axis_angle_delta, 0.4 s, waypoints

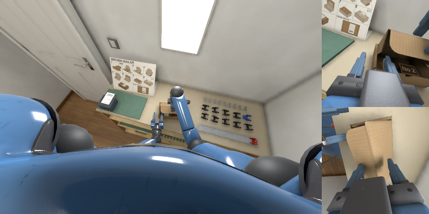R 485 -25 1013, 12 1 -99, 99 9 12, 64. L 431 83 944, 97 10 -23, 11 -99 5, 50. Base. Head 9 63. Camera 93 10 1751, 45 7 -89, 15 -99 0

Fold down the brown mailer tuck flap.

right position: -0.3 0.0 -0.5; rotation: 0.07 -0.80 0.59 0.3
left position: -1.0 7.3 0.9; rotation: 0.55 0.76 0.35 20.0
base: 0.0 0.0 0.0
